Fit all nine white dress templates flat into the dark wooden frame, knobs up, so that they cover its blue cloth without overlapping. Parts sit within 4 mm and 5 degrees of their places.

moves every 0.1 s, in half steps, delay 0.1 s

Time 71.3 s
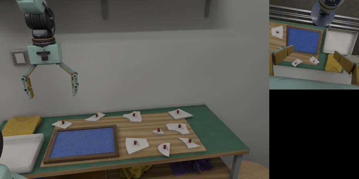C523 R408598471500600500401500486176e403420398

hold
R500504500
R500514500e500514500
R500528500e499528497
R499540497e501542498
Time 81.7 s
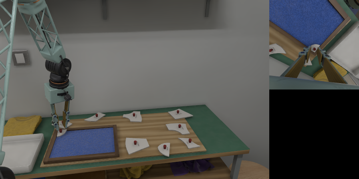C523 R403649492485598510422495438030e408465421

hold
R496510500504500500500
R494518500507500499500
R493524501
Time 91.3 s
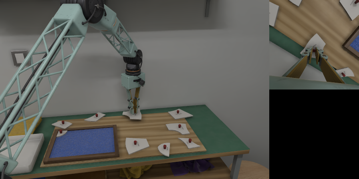C523 R498652541500600500417500445013e453499453

R431480452499532502500
R409496438497540501500
R395498430497544501500
R391498424497548501500
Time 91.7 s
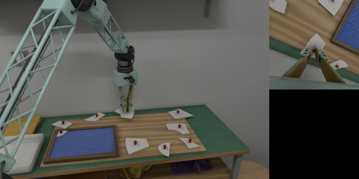C523 R483648531501600501406501467013e442487445

R389498423497548503500
R389498423496548505500
R391500424496548505500
R391500424496548505500
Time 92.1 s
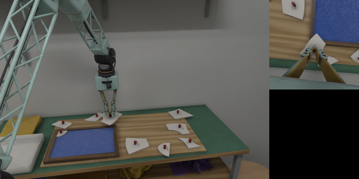C523 R459648515502600502400502502013e429476435

R389500423496548505500
R389498423496548505500
R390498426498548506500
R392500426498548506500
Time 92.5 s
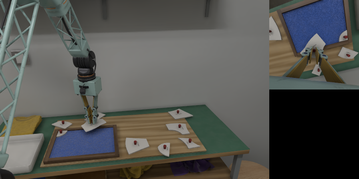C523 R437648499502600501407502536013e417469426

R399502430496546505500
R414506440496538505500
R436510456496528505500
R461510475498518506500
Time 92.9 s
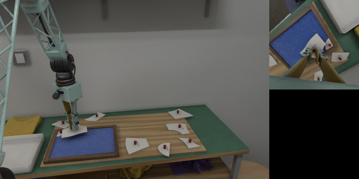C523 R417649485502600501422501563013e407465420

R481508488498508506500
hold
hold
R501500503
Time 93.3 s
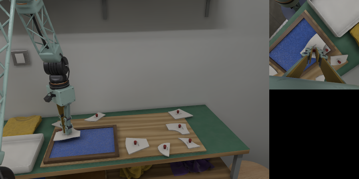C523 R413650482500600500426500567013e407465421

hold
hold
hold
R498512499
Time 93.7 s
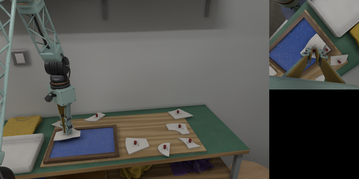C523 R413650483500600500426500567013e407465421

R498522499
R499526502
R500522500
R500518500
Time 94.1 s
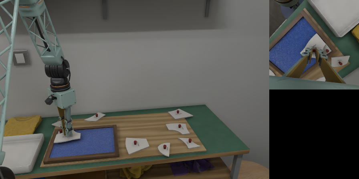C523 R413655483500600500426500567013e407467425

R500514500
R497506501
R497506503
R497504501
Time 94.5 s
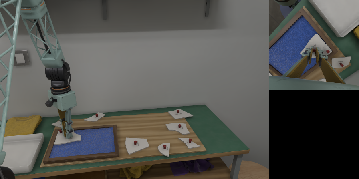C523 R413657483500600500426500567013e407468427

R499504502500500500517
hold
hold
hold
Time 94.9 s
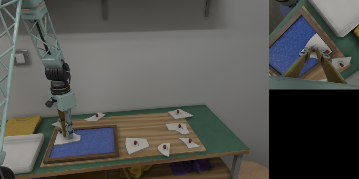C523 R413657483500600500426500567030e407469427

hold
hold
R500486500
R500472500
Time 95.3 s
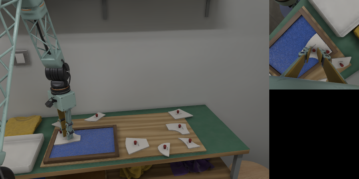C523 R413657483500600500426500567030e407468427

R510464502
R524468510
R552480522
R577494534
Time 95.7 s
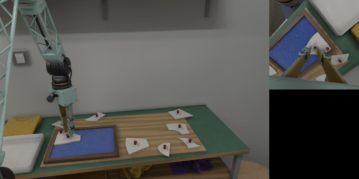C523 R418650485500600500426500567030e409466422

R604502546
R617502551
R625500553
R627502553
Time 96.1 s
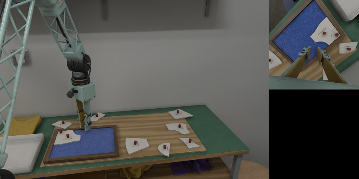C523 R441650495498600499426499567030e423471428

R629500554
R628502556
R629502554
R629502554
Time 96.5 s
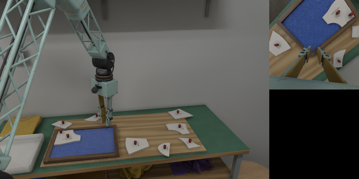C523 R467650507498600499426499567030e437478435

R627500553
R628500556
R628502556
R626502555
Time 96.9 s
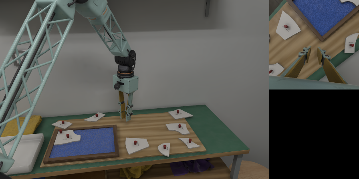C523 R494650518498600499426499567030e452488441

R626502555
R628502556
R628504556
R628504556
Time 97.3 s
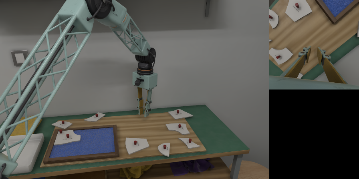C523 R520650529498600498426499567030e467501448

R628502556
R628502556
R628504556
R626506555
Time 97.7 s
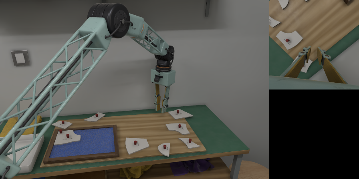C523 R547650540498600498426499567030e482521455

R615512551
R599518544
R570522534
R543518522
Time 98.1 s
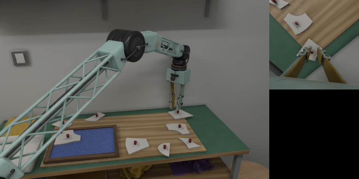C523 R567652549498600498426499567030e495544461

R519508512
hold
R499498502
hold
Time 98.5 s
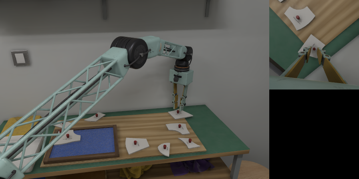C523 R569653550499600500426500567030e495546462

R500504500
R500514500
R500528500
R499534502
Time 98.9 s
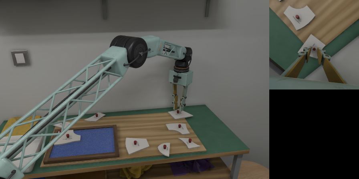C523 R569656550500600500426500567030e495546462

R499528502
R500516500
hold
hold
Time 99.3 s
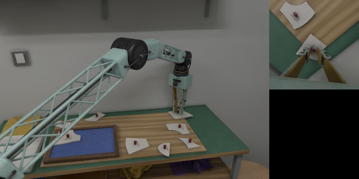C523 R569660550500600500426500567030e496548462

R500500500500500500470
hold
hold
hold
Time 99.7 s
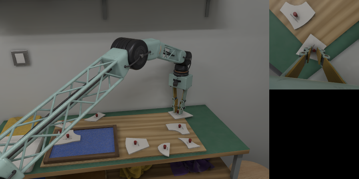C523 R569660550500600500426500567014e496548462

hold
hold
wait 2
R500480500
R498460499
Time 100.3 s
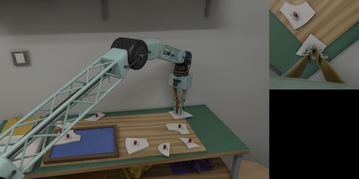C523 R569659550500600500426500567013e496547462

R488440493
R474440485
R450456470500502500500
R426480458
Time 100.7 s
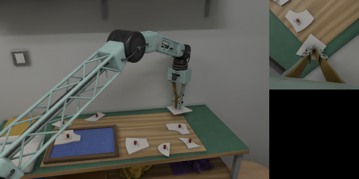C523 R564648547500600501426500567013e491534458

R406496445499504502500
R393496440497504501500
R385494434497504503500
R381496433497504503500
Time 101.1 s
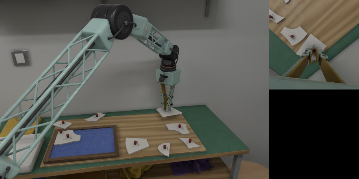C523 R543648535502600502428500569013e477510450

R382498431496504505500
R381496433496504505500
R381498433
R381498433496504505500
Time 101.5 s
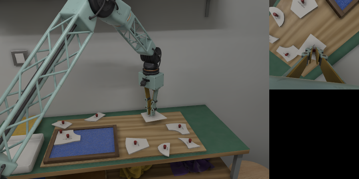C523 R518648520502600502430500571013e463493440

R381500433496504505500
R382498431495504507500
R382498431495504507500
R383498433496504505500
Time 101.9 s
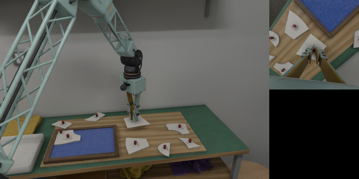C523 R493648506502600502432500573013e449480432

R382500435496504505500
R382498435496504505500
R383498433496504505500
R381498433496504505500
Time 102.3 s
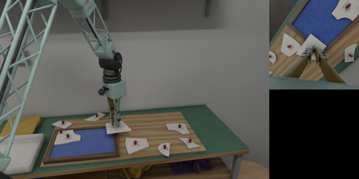C523 R468648492502600502434500576013e435471424

R381500433496504505500
R381500433496504505500
R383500433496504505500
R382500435498504506500
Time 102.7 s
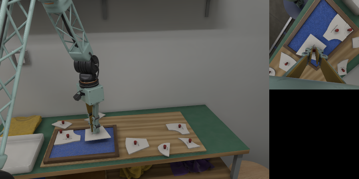C523 R443648477502600502437500578013e421464415

R384500436498504506500
R387500437498504506500
R403504446495504507500
R423508457
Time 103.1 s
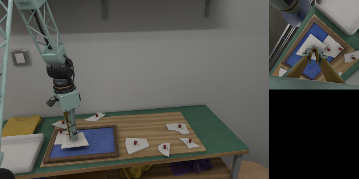C523 R420648464503600502439500579013e409459408

R451510473495502507500
R476510490
R494506500
hold
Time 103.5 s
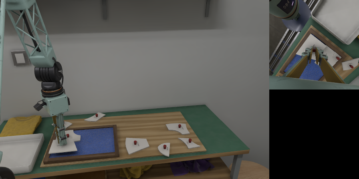C523 R414650460500600500440500580013e407459408

hold
hold
R499512502
R499522502
